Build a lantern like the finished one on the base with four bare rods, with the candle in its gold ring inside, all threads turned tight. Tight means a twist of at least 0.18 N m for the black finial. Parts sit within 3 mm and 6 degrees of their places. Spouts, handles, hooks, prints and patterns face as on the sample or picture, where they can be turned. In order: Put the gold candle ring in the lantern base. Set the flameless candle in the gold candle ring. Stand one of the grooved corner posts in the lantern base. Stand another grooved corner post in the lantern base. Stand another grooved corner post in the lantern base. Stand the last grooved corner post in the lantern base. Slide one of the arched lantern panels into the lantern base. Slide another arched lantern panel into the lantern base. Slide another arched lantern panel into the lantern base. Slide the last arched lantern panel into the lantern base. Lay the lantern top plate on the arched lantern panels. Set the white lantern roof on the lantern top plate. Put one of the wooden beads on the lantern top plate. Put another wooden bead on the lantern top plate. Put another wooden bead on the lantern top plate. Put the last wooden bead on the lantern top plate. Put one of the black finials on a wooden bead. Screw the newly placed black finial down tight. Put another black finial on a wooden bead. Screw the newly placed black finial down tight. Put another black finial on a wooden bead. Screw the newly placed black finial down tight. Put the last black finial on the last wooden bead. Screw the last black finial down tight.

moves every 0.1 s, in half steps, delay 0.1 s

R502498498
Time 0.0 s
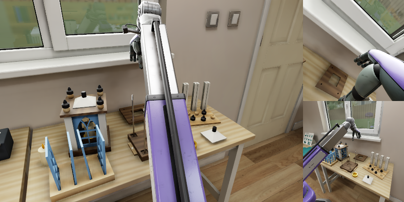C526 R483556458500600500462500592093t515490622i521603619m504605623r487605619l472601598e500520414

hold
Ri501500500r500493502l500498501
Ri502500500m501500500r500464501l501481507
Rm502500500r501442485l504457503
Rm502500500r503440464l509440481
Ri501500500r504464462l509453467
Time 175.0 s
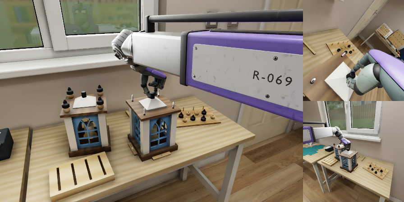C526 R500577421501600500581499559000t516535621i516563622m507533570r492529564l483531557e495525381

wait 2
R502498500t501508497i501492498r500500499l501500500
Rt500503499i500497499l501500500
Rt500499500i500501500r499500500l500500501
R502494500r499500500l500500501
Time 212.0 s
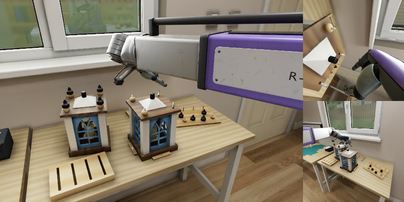C526 R513565425574567507481511598020t514520622i515575623m507534583r491531578l482532569e501524377

R584540570480502530500m499501503l500501501
R584552566482500530500m499501502
R582560562484500530500m500501502l500500501
R580562556488500530500m500501501
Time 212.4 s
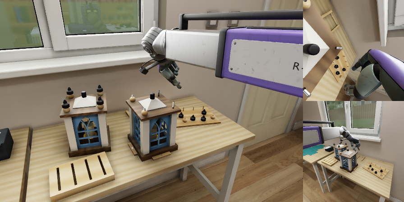C526 R528576438558581496479520596021t514520622i515575623m506535586r491531578l482533570e521525393

R580564552490502530500
R580568548492502530500
R580572546494502530500
R580572544498502530500
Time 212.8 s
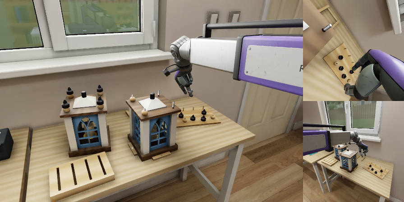C526 R543590448541591490476522595021t514520622i515575623m506536587r491531578l482532570e542534405

R582574542500504530500
R582572540502504528500
R582572540504506526500
R584572538506508526500
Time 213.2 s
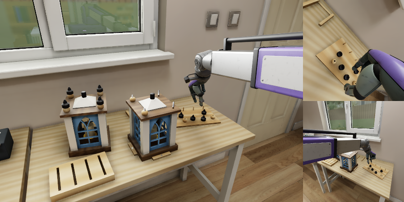C526 R558605456522597489475517595021t514520622i515575623m506536587r491531578l482532570e563546412

R584572538510510524500
R584568538512510522500
R578562540512508520500
R572554542512508516500
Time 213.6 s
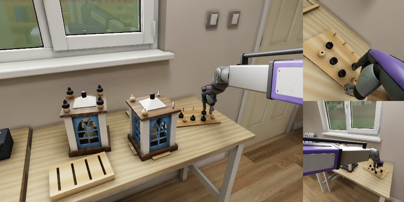C526 R572618463508599493479508597021t514520622i515575623m506536587r491531578l482532570e578556416

R554538538510506512500
R536524530508504508500
R518510516506502504500
hold
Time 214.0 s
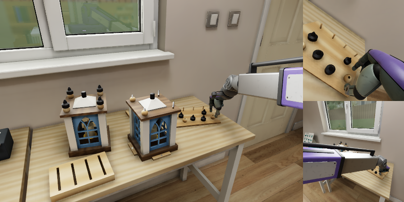C526 R582625471500600500482500598021t514520622i515575623m506536587r491531578l482532570e591567421

hold
hold
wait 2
R498498498
hold
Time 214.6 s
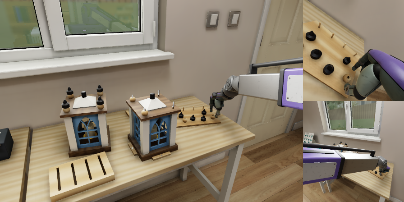C526 R582625471500600500482500598021t514520622i515575623m506536587r491531578l482532570e591567421

hold
R500498498
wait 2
R500512498t501504500i500497500
R502526498t501506500i500495500
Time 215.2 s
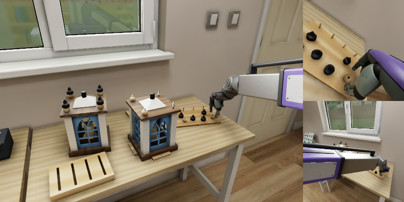C526 R581626471500600500482500598020t515520622i515575623m506536587r491531578l482532570e591567421

R502528500
R502520500t500505500i500495500
Rt500504500i500495500
R500502498t500504500i500495500
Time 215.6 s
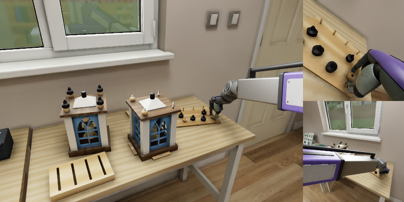C526 R581631471500600500482500598011t515527622i515568623m506536587r491531578l482532570e591571421

Rt500505500i501495500
Rt500505500i501495500
Rt500502499i501495499
Rt500504498i500496499
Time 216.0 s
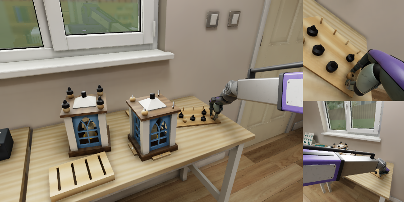C526 R581631471500600500482500598006t515530623i516564623m506536587r491531578l482532570e591571421

Rt501509497i501492499m500499497r500499497l501499498
Rt501514496i501489498m500498496r501499496l502499496
Rt501512496m500498496r501499496
R500490500t501512496i502487497m500498496r500499496l502500496
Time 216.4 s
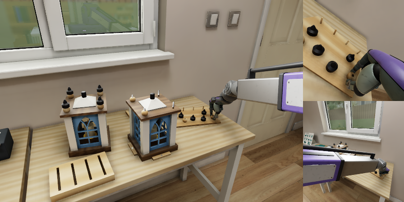C526 R581631471500600500482500598003t515531622i516563622m506534583r492530575l483531566e591571421

R500474500i502488497m501498496r500499496l501499496
R494456492m501499496r500499496l501499496
R484440480500504500500m500499496r500499496l501499496
R466430466500506500500m500499496r500499496l501500497
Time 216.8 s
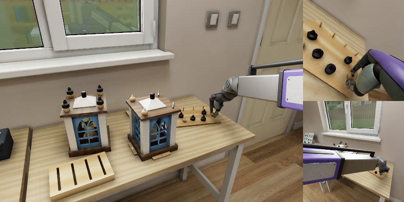C526 R580624470500600500483500598002t515531622i516563622m507533578r492529571l484530561e589565419

R450428450500510498500m500499496r500499496l500500497
R438428440500512498500m500499496r500499496
R432430434500514500500
R430430434500516500500m500500497r500500497l500501499
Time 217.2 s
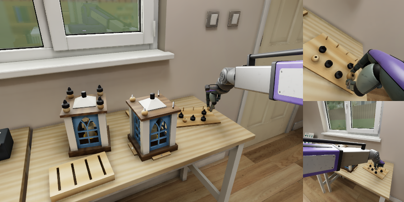C526 R569610459501600500490500600002t515531622i516563622m507532574r492528567l483530558e578552407

R430434434500516500500
R428436432500516500500
R428436432500514500500m500501498r500501498
R430438432500512500500
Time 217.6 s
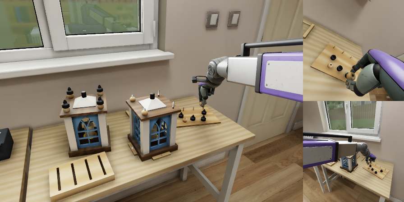C526 R554597446501600501501499600002t515531622i516563622m507532571r492528565l483531557e563541394

R430440432500512500500
R428440432500508500500
R428440430
R428440430
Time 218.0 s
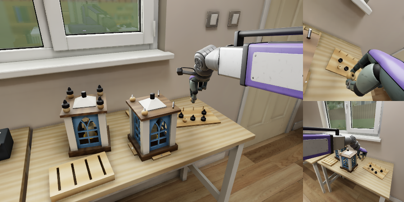C526 R542586434502600501507499600002t515531622i516563622m507533570r492529565l483531557e554534384

R426444430
R426450432
R430456434
R444474446
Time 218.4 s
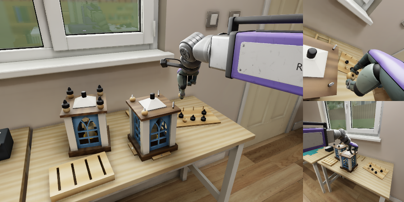C526 R525575418502600501507499600002t515531622i516563622m507533570r492529565l483531557e539523368

R466500466
R486514484
R496510494
hold
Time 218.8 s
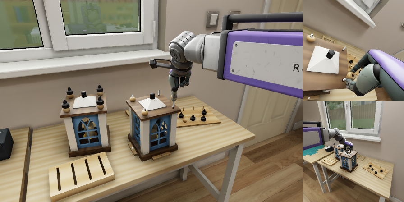C526 R520576414502600501507499600002t515531622i516563622m507533570r492529565l483531557e536524364

hold
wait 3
R504500500
hold
hold
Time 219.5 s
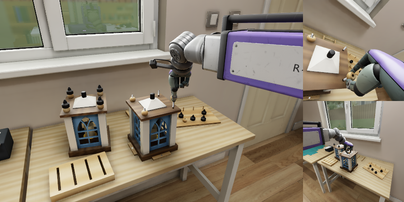C526 R521576414501600501507499600002t515531622i516563622m507533570r492529565l483531557e536524365

R502498500500502500500
hold
hold
Rt502512496r500500498l501500502
hold
